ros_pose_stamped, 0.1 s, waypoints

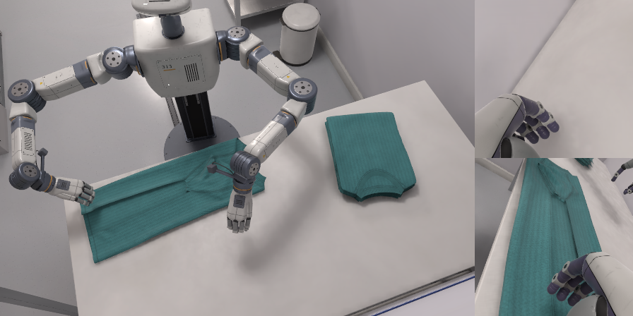R 463 -439 76, 0 1 -100, 20 98 1, 42, tips 15 19 124, 21 75 125, 4 75 125, -13 76 122, -28 78 110. L 678 96 132, 0 0 -100, -93 38 0, 54, tips 15 -12 124, 21 -82 125, 4 -82 125, -13 -83 121, -27 -84 109. Base. Camera 1083 70 1333, -46 5 -89, 19 98 -4
right_pose: {position: {x: 0.4632, y: -0.4393, z: 0.0762}, orientation: {x: 0.103, y: 0.995, z: 0.006, w: 0.002}}
right_gripper: {position: 0.0416}
right_thumb: {thumb_x: 0.0152, thumb_y: 0.0187, thumb_z: 0.1239}
right_index: {index_x: 0.0208, index_y: 0.0754, index_z: 0.1253}
right_middle: {middle_x: 0.0042, middle_y: 0.0753, middle_z: 0.1252}
right_ring: {ring_x: -0.0126, ring_y: 0.0762, ring_z: 0.1216}
right_little: {little_x: -0.0278, little_y: 0.0781, little_z: 0.1096}
left_pose: {position: {x: 0.6779, y: 0.0958, z: 0.1321}, orientation: {x: 0.557, y: -0.831, z: 0.000, w: 0.002}}
left_gripper: {position: 0.0544}
left_thumb: {thumb_x: 0.0149, thumb_y: -0.0121, thumb_z: 0.1243}
left_index: {index_x: 0.0209, index_y: -0.0816, index_z: 0.1254}
left_middle: {middle_x: 0.0038, middle_y: -0.0815, middle_z: 0.1250}
left_ring: {ring_x: -0.0127, ring_y: -0.0827, ring_z: 0.1214}
left_little: {little_x: -0.0272, little_y: -0.0840, little_z: 0.1092}
base: {forward: 0.0000, left: 0.0000, turn_left: 0.000}

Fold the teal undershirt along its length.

right_pose: {position: {x: 0.4702, y: -0.4315, z: 0.0763}, orientation: {x: 0.099, y: 0.995, z: 0.006, w: 0.002}}
right_thumb: {thumb_x: 0.0153, thumb_y: 0.0185, thumb_z: 0.1239}
right_index: {index_x: 0.0208, index_y: 0.0757, index_z: 0.1253}
right_middle: {middle_x: 0.0042, middle_y: 0.0744, middle_z: 0.1249}
right_ring: {ring_x: -0.0126, ring_y: 0.0763, ring_z: 0.1216}
right_little: {little_x: -0.0278, little_y: 0.0786, little_z: 0.1096}
left_pose: {position: {x: 0.6772, y: 0.0962, z: 0.1323}, orientation: {x: 0.562, y: -0.827, z: -0.002, w: 0.004}}
left_gripper: {position: 0.0543}
left_thumb: {thumb_x: 0.0150, thumb_y: -0.0122, thumb_z: 0.1242}
left_index: {index_x: 0.0209, index_y: -0.0814, index_z: 0.1253}
left_little: {little_x: -0.0271, little_y: -0.0840, little_z: 0.1092}
base: {forward: 0.0000, left: 0.0000, turn_left: -0.015}
